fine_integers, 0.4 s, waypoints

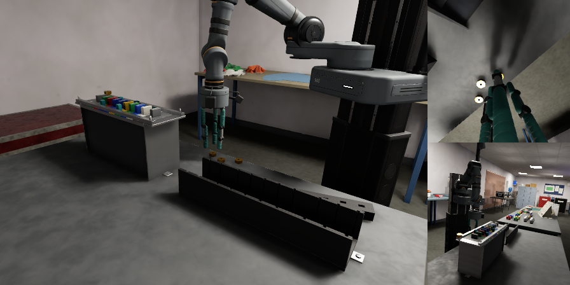R 484 -136 53, 0 0 -100, 49 -87 0, 40. Base. Camera 820 714 408, -34 -87 -36, -93 36 2
48448,-13577,5291,-30387,-7874,47,4025,0,0,0

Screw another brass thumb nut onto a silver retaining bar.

48551,-13854,1629,-30398,-7831,83,3569,3,-11,0
